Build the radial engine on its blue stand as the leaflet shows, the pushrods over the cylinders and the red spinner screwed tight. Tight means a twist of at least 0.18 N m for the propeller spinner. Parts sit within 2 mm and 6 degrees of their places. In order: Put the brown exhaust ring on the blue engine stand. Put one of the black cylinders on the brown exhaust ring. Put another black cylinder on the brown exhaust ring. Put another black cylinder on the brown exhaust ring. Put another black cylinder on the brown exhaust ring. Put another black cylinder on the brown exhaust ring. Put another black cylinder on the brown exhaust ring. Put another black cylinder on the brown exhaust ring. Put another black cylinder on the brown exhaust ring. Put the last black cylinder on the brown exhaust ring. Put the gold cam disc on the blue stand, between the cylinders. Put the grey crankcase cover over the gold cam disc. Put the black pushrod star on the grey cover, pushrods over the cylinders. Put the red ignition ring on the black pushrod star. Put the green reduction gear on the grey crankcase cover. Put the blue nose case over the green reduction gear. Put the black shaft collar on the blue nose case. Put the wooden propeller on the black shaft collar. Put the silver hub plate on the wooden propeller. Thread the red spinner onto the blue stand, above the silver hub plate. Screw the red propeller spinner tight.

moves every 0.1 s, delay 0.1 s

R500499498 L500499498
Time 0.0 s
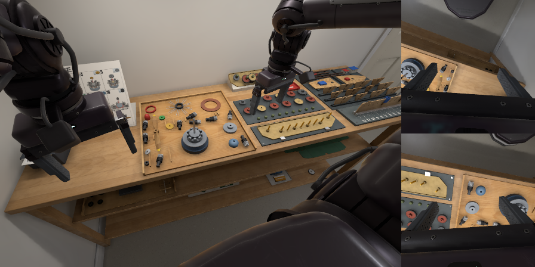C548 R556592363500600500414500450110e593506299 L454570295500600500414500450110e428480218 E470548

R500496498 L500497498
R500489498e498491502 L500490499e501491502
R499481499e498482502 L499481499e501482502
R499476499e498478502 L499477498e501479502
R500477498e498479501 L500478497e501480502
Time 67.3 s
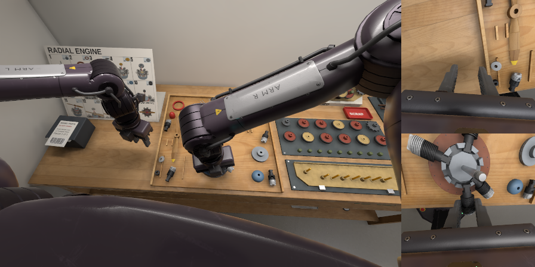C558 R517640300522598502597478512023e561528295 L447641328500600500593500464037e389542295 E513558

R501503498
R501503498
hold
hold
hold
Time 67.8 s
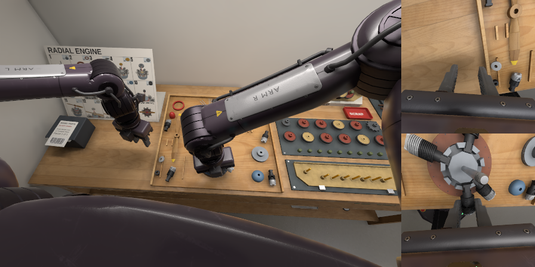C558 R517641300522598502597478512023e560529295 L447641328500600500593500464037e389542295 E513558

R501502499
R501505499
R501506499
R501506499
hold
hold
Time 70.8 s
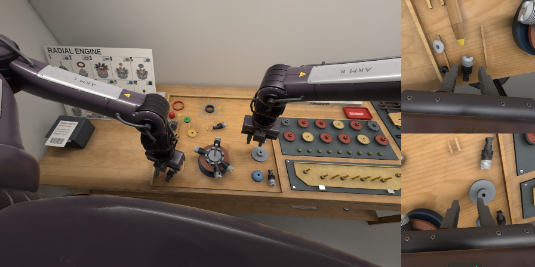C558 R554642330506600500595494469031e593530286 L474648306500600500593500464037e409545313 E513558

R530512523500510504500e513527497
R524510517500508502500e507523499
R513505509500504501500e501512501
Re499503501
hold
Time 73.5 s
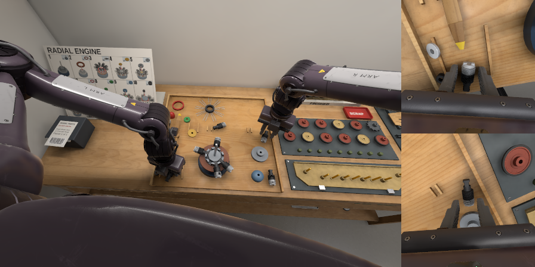C558 R568648341500600500589500454031e599541284 L474657306500600500593500464030e410550314 E513558

hold
hold
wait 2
L505491502500497500500
L510483506500493500500
L515477510500489500500
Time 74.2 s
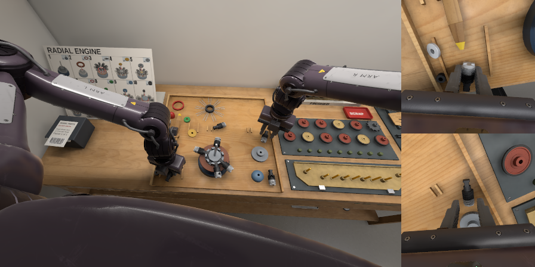C558 R568648341500600500589500454031e599541284 L475654307501600500595500468023e411548314 E513558

L519475513500486500500
L522473515500484500500e517485508
L523474515500484500500
L523477515500484500500
L522480514500484500500
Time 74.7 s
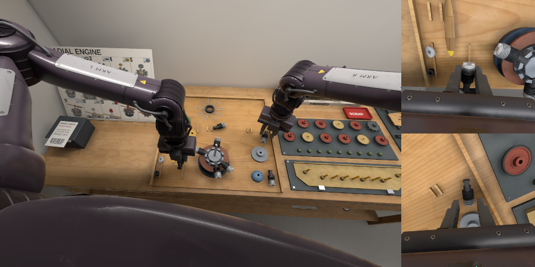C558 R568649341500600500589500454031e599541284 L486641315501600500600499495023e420542318 E513558

L522486515500483500500
L522492515500483500500e524493507
L523496515500484500500e526489506
L523499516500484500500e525495505
L520503514500485500500
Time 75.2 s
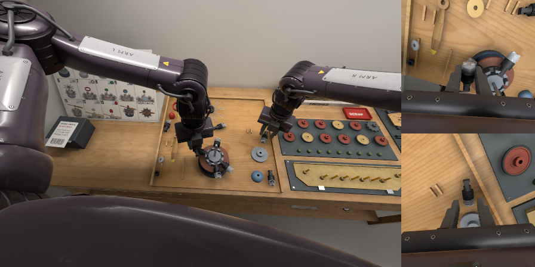C558 R568649341500600500589500454031e599541284 L498636323501600500597500524023e430538321 E513558

L518505512500487499500
L512508508500490499500
L507508505501494500500
L503505502501497500500
L501501500
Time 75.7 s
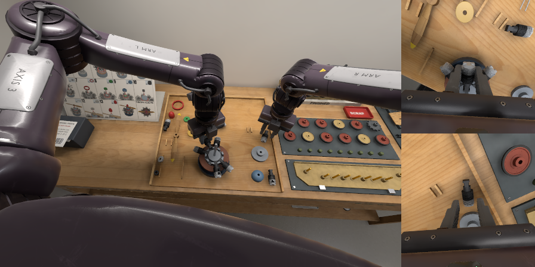C558 R568648341500600500589500454031e599540284 L506638329501600500589500545023e438540322 E513558

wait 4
L499499499
hold
hold
hold
L499500498
L499501497
L499503497
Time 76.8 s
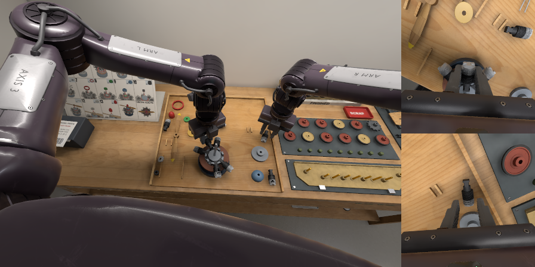C558 R568648341500600500589500454031e599540284 L506638329501600500589499546023e438541322 E513558

L499503498
L499503499
L499503499
hold
hold
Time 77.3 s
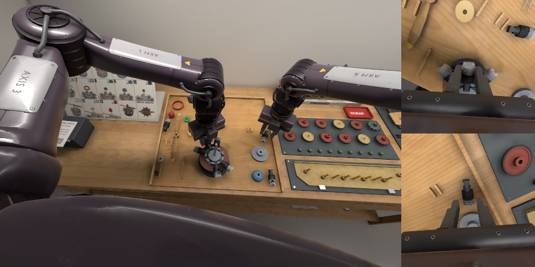C558 R568648341500600500589500454031e599540284 L506640329501600500589499546023e438542323 E513558

L499500500
hold
hold
L500500499
hold
hold
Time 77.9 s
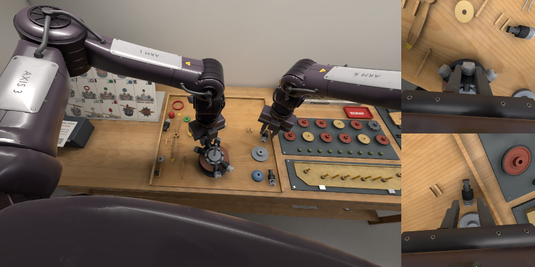C558 R568648341500600500589500454031e599540284 L506641329501600500589499546023e438542323 E513558

hold
R500503498 L499501499
R500508498500499500500 L499504499
R499512498 L500506499
R499514499501499500500 L500506499
R499514499
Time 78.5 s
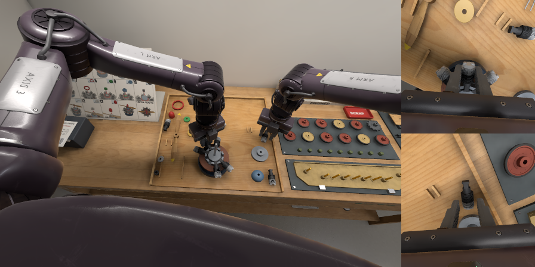C558 R568653341500600500589500455031e598543285 L506643329501600500589499546023e439543323 E513558

R500511498
R499506498 L499499499500500500500
R499501499
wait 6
R499498499500500500478 L500500499500500500510
L500500499500500500508
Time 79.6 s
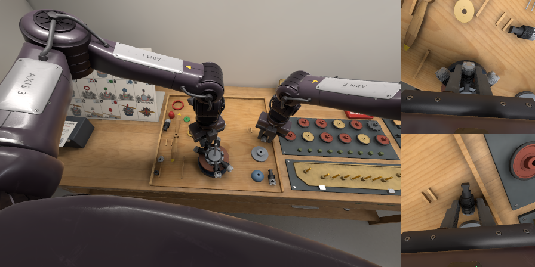C558 R568656341500600500590500455031e598545285 L506643329501600500589500546023e439543323 E513558

hold
hold
R500500499
hold
hold
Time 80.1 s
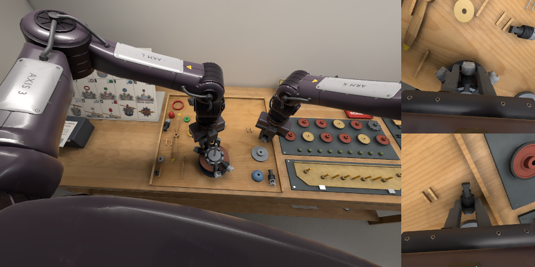C558 R568656341500600500590500455023e598545285 L506644329501600500589500546031e439544323 E513558

hold
R498491494 L499487499
R496482488 L497476501500501500506
R493478478500501500500e510484492 L491475505500504502500
R489480467 L485482509500507503500e498479498
R485483461500501500500 L476494517501510504500e499480497
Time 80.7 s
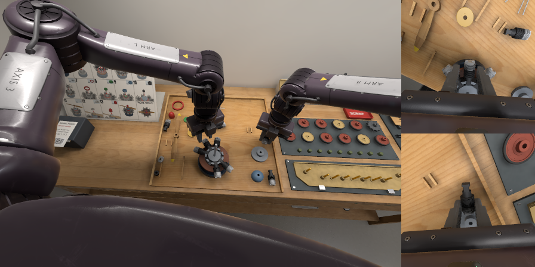C558 R564649332500600501589500455023e603540281 L503635332498600500591502540037e437537322 E513558

R482486459500502500500 L468505524501513506500e499490498
R479487459499502500500 L465512527500514507500e497497499
R475487462499502500500 L463514528499515507500
R471488464 L463515528499516507500
R467487468500502500500 L464514528499516507500e499507501
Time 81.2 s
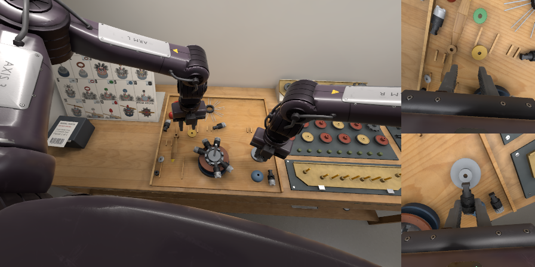C558 R552641310500600501588501452023e607537276 L484641347486599501598514514037e435534321 E513558

R463488473500502500500 L464514527499515507500
R459488479500502500500 L465514525499514507500
R456490485499502500500 L471511522499512506500
R454492491499502500500e464499524 L478508517499510505500
R454496496500502500500e460501523 L488504508
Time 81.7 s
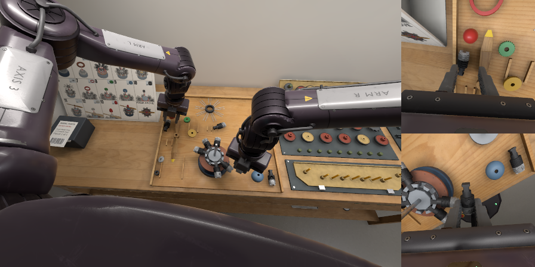C558 R529636301500600500585500448023e594536286 L467648360475597503596525489037e436538322 E513558

R453499499500502501500e460504520 L496501501
R457502501 L500499499500500500500
R462505503501501501500
R473508502
R484507502500501500500
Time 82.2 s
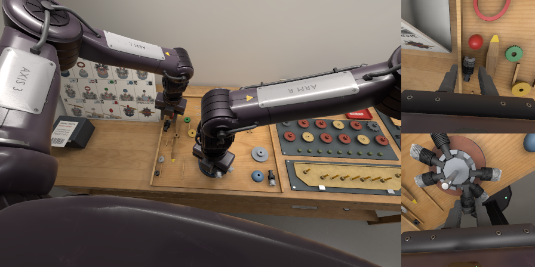C558 R508638302500600501584501446023e575539295 L467649361475597503596526488037e437538322 E513558

R494504501
R499501499 L501499498
hold
hold
hold
hold
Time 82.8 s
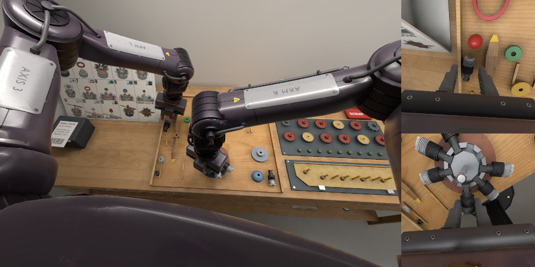C558 R505639302500600500584500445023e572540296 L467649361475597503596526488037e436538322 E513558

R502500499
L501499498
hold
hold
L501499499
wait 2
R501501498
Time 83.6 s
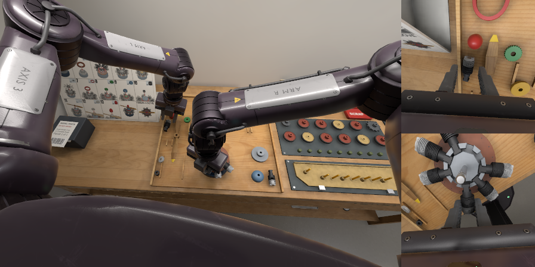C558 R506639302500600500584500445023e573540295 L467649361475597503596526488037e437538322 E513558

R501502498
R501504499
R500505499
hold
hold
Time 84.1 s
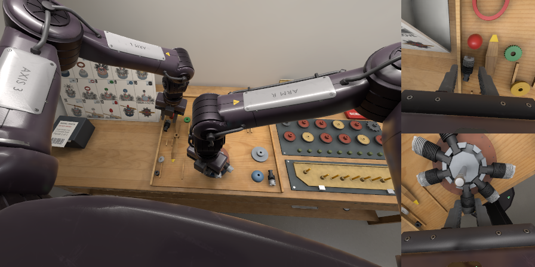C558 R506641302500600500584500445023e572542296 L467649361475597503596526488037e437538322 E513558

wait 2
R501502499 L500502498500502500500
R501505499 L499506498500504500500e500508501
R501506498 L498510499500503500500e498513501
R501506499 L497512500500502500500e499513501
R501503499 L497511499
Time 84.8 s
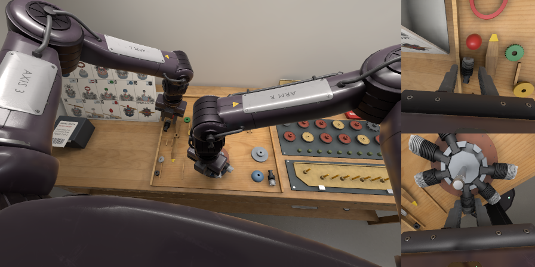C558 R506644302500600500584500445023e572543296 L466652361475597504595526484037e435542322 E513558

L498509499
L500505499
L501501499
hold
hold
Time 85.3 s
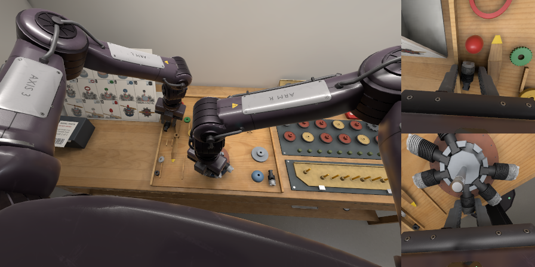C558 R506644302500600500584500445023e572543296 L465656361475597504595526483037e436544322 E513558

R501500499500500500510 L500499498500500500472
R501500499500500500508
hold
hold
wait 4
R501487498 L507489495500502500500
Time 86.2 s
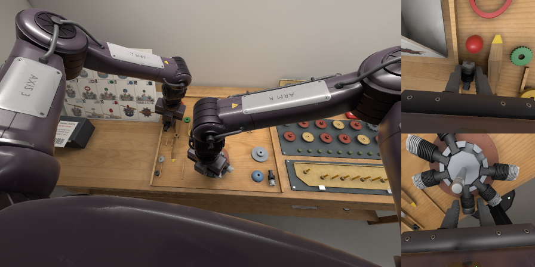C558 R506644302500600500584500445031e572543296 L465656361475597504595525483023e436544322 E513558

R503474498 L515479491500505500500
R510470497501498500500 L525474485500508500500
R519474495500496500500e518474492 L532474479500511500500
R531483492500493500500e526470487 L538474476500513499500
R541492491500491500500e536479483 L541476475499514499500
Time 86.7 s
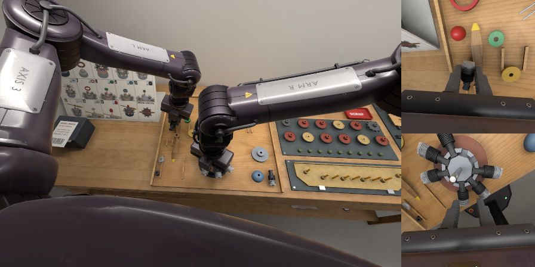C558 R512632301500600501586501449031e581531292 L477645354476597508592525469023e439536322 E513558

R547499490500490500500e541491480 L542479474499515500500
R550501490500489500500e542496477 L543480474500515500500
R550502489500489500500e545502473 L543484474500515500500
R550502488500489500500e545504468 L544489473500515500500e539485494
R551503488499489499500 L544496472500515500500e543488492
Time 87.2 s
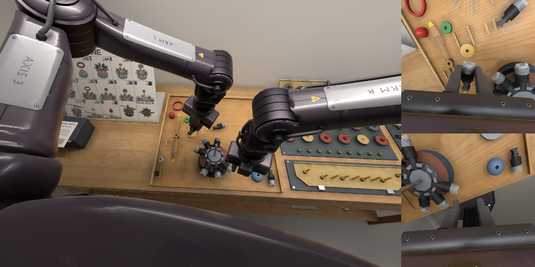C558 R538632296499600501595501468031e605529277 L500635340480597514579524444023e454528320 E513558

R550502489500489499500 L544500473500515501500
R548502490500489499500 L540504475500514500500
R546502491500490499500 L535507477500513500500
R538501492500492500500 L525509484500510500500
R529501493500493500500 L516510489500506500500
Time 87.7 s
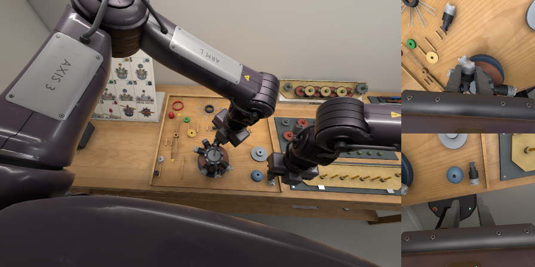C558 R565633290500600500599500487031e622531254 L522636327483597519561525425023e473530317 E513558

R515500496 L506506495
R503500499500499499500 L500501498
hold
hold
hold
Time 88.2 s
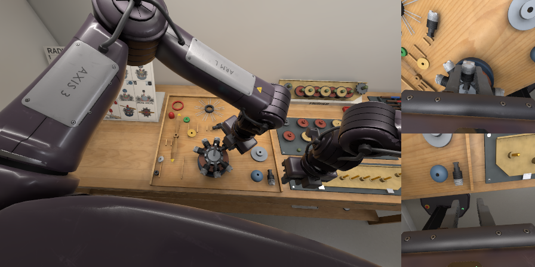C558 R571634289500600500600500492031e624532250 L525638325484597519559525423023e475531316 E513558

R500499498
L499500499500501500500
L498501500
L497502500
L498502500
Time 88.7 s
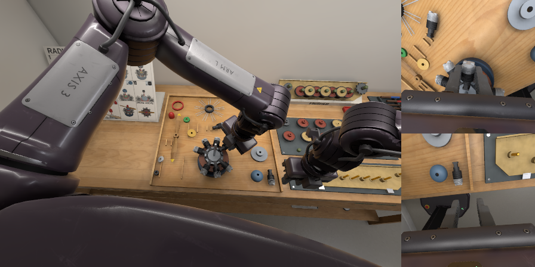C558 R571634289500600500600500492031e624532250 L525639325484597519558525422023e475531316 E513558

L499503499
L499503499
L499502499
hold
hold
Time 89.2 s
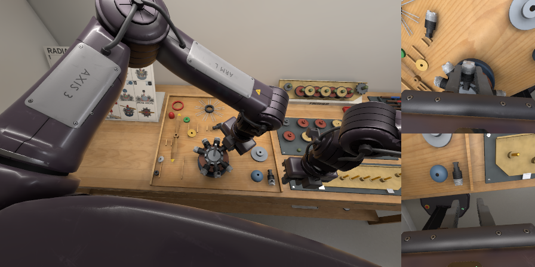C558 R571634289500600500600500492031e624532250 L525641325484597519558525423023e475532316 E513558

hold
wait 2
L497499500
hold
hold
L498502500
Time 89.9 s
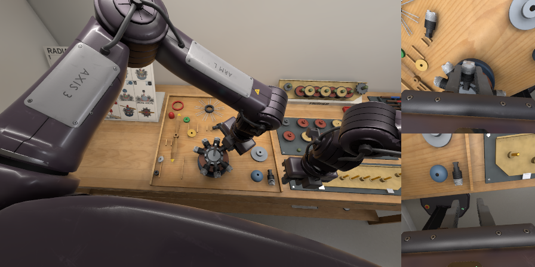C558 R571634289500600500600500492031e624532250 L525641325484597519558525423023e475532317 E513558

L498505500
L498506500
L498506500
hold
hold
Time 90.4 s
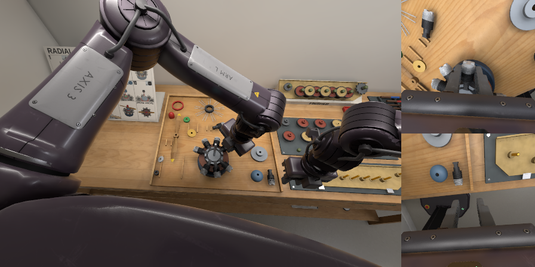C558 R571634289500600500600500492031e624532250 L525643325484597519558525423023e475534317 E513558

hold
L498500499501500500510
L498500499501500500508
hold
hold
hold
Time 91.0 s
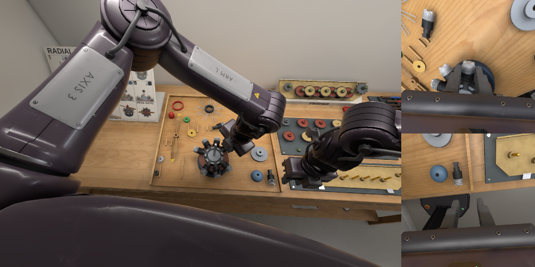C558 R571634289500600500600500492031e624532250 L525643325484597520558525423025e476534316 E513558

L498500499
hold
hold
hold
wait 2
R496507503 L499487500
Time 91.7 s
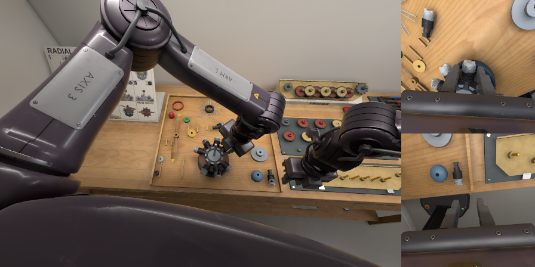C558 R571634289500600500600500492031e624532250 L525643325484597520558526423031e476534317 E513558

R493516507e495512516 L499476502499501500506
R491523510e494517520 L497473508498502499500
R490526512e493521521 L494476516497503499500
R490523511e493520518 L492484527495505498500
R491519508 L490494535494507496500
